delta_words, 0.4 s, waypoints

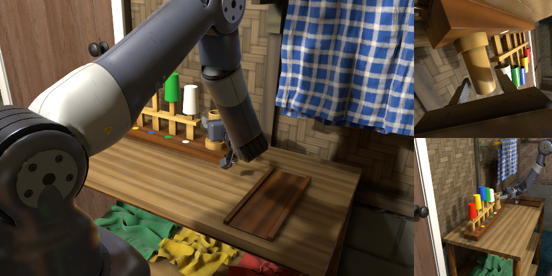R 34 348 925, -31 10 95, -95 1 -31, 62. Base. Camera 466, 1 40 92, 100 -2 0

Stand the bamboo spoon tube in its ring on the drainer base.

R right 8 near 19 tipaway 0 open 40 B500500500
